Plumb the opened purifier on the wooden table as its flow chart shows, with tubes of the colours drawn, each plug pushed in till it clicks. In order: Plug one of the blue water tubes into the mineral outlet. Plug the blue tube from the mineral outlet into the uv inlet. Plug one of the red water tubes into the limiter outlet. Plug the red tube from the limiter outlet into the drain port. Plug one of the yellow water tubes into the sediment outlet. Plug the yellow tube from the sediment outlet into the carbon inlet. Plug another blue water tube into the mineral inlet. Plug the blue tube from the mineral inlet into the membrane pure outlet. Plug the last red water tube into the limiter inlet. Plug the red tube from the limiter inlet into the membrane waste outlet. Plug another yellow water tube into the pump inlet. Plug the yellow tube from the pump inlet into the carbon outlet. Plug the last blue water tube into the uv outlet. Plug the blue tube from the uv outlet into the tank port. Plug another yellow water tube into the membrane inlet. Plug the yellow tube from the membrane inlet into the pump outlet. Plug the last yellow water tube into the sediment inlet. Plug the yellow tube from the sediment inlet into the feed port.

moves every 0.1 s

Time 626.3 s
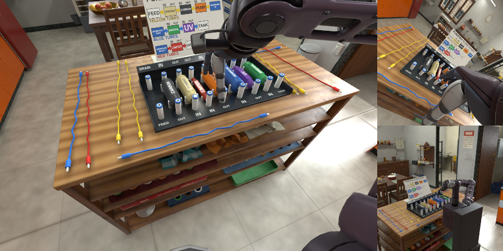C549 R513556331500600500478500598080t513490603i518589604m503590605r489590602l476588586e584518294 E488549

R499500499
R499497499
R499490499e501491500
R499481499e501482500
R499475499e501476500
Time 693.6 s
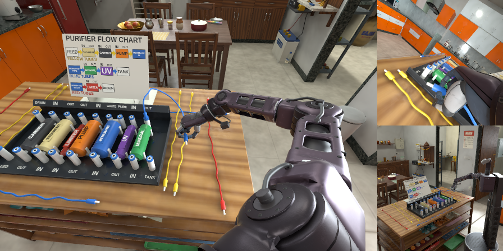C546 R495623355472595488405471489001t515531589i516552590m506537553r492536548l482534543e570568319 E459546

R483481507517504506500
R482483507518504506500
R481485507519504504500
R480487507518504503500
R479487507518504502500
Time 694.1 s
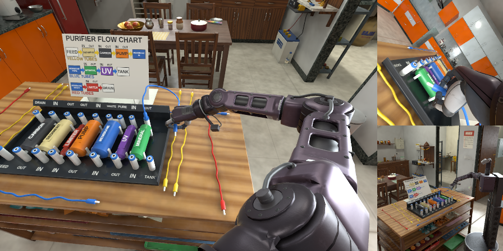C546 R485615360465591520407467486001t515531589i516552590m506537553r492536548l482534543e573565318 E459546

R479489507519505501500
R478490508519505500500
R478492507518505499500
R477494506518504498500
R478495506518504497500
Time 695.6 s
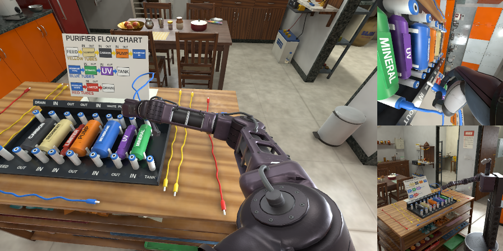C546 R443612381488557581401493491001t515531589i516552590m506537553r492536548l482534543e537587327 E459546

R469515528
R477518529
R487518526
R493516521t503516490r500501499l500501500
R498511515
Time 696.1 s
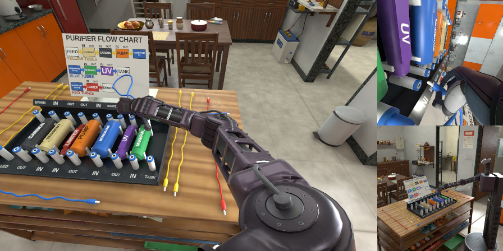C546 R435620394488557581401493490001t515531589i516552590m506537553r492536547l482534543e519586327 E459546

R500505508
R501502503
hold
hold
hold
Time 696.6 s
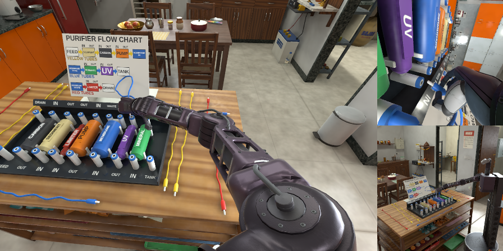C546 R434622396488557581401493490001t516531589i516552590m506537553r492537547l482535543e517585328 E459546

hold
hold
hold
R500500498503500499500
R501501499505500499500
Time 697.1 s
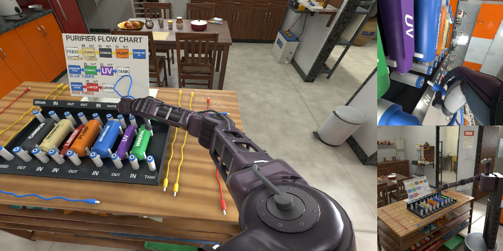C546 R435622396488555583401494490001t516531589i516552590m506537553r492537547l482535543e517586327 E459546

R500501499508500499500
R500501499509501498500t503516491i503483489
R500501499509501498500
R501501499507500499500
R500500498504500500500
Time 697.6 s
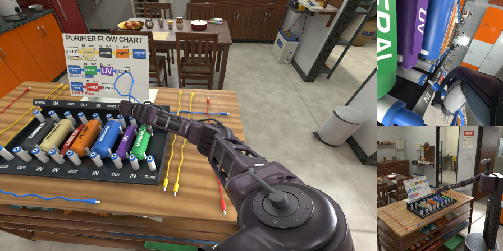C546 R435623397490544589401497490001t517531589i515551590m506537553r492537547l482535543e517591324 E459546

hold
hold
hold
hold
hold
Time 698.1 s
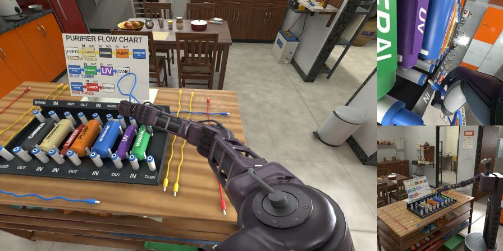C546 R435622397490544589401497490001t517530589i515551590m506537553r492537547l482535543e517592324 E459546

hold
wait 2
R500499499500500497500t500516491
R500499499501500495500
R500499498501500493500
R499498498501500492500
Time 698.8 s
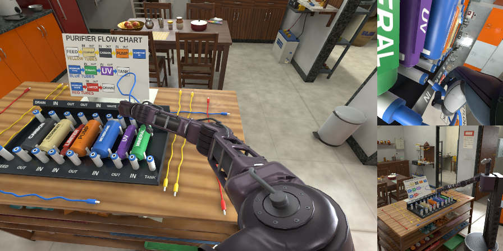C546 R435623397493544590401503490001t517530589i515551590m506537553r492537547l482535543e516590325 E459546

R499498498501500492500
R500499498500500494500
hold
R500499499500500499500
hold
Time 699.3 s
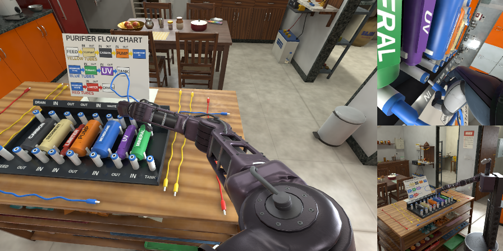C546 R435623397497544590401512490001t516530589i515551590m506537553r492537547l482535543e515588326 E459546

hold
hold
hold
hold
hold
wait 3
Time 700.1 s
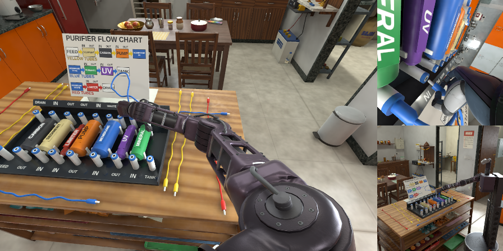C546 R435622397497544590401512490001t516530589i515551590m506537553r492537547l482535543e515588326 E459546

R500500499500500503500
R499502499500500506500
R499503499500500505500
R500504499
R500502500
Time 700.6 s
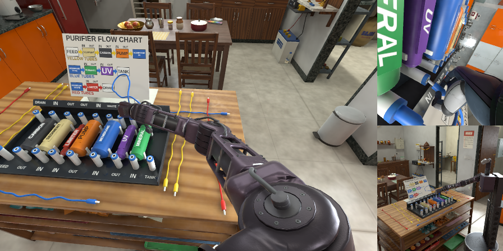C546 R435624397494544590401506490001t516530589i515551590m506537553r492537547l482535543e515590325 E459546

R500502500
R499501500
R500501500
R500501499
R500501497500500500500
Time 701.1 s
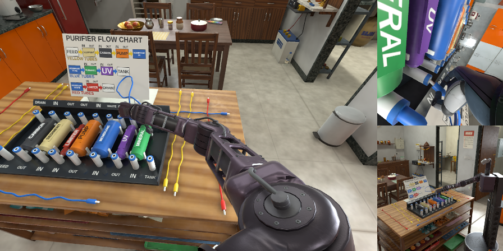C546 R435625397494544590401506490001t516530589i515551590m506537553r492537547l482535543e514590325 E459546

R500500495499500500500
R500500494
R500500494499500500500
R501500494498500500500
R501500494
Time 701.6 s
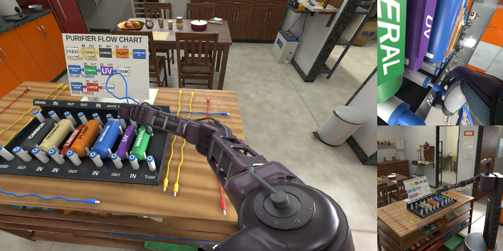C546 R435625395494546589401506490001t516531589i515551590m506537553r492537547l482535543e516590325 E459546

R501500494t501516491i504483488
R500500495
hold
hold
hold
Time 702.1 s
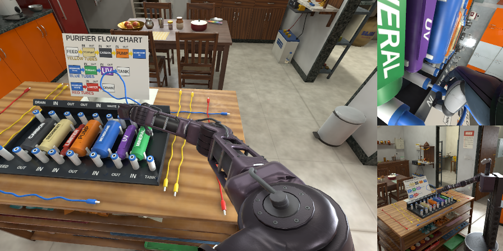C546 R435625395494546589401506490001t515530589i515551590m506537553r492537547l482535543e516591324 E459546

hold
hold
hold
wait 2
R501502497
R501504497
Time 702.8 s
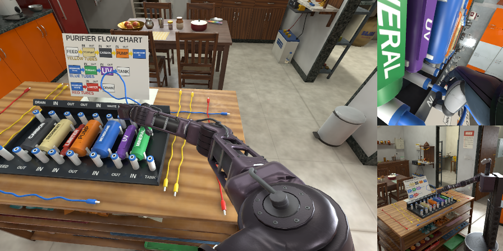C546 R435625394494546589401506490001t515530589i515552591m506537553r492537547l482535543e516591324 E459546

R501506497
R502507497
R502507498
R503508499
R503509499499500499500
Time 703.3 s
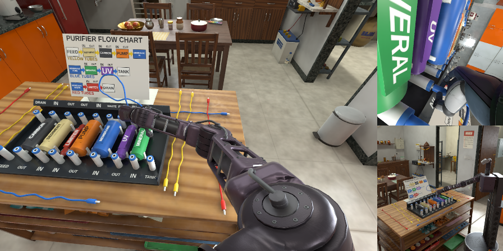C546 R435627395493546589401505490001t513531589i515552591m506537553r492537547l482535543e516592324 E459546

R503509500
R503509500
R503509500
R502507499t503515492i504482487
R502506498
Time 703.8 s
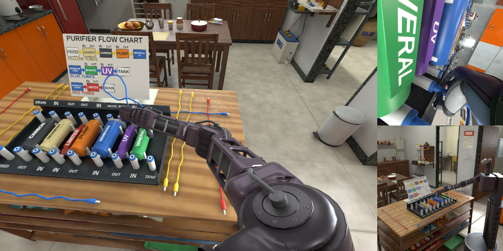C546 R435629395493546588401505490001t513531589i515552591m506537553r492537547l482535543e515592324 E459546

hold
hold
hold
hold
hold
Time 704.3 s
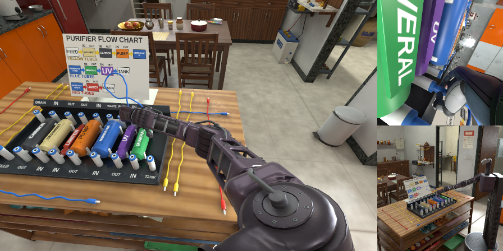C546 R435629395493546588401505490001t513531589i515552591m506537553r492537547l482535543e515592324 E459546

R502503498
R501500498
R501498498
R500496498t502512495i503486491
Rt500504498i501495497
